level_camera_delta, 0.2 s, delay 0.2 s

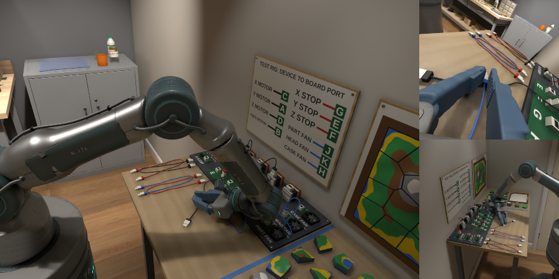R -10 608 699, -75 40 52, 52 -12 85, 9. Base. Camera 628, 2 49 87, 100 -5 0

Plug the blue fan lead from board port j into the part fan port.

R518463493490503489491 B500500500
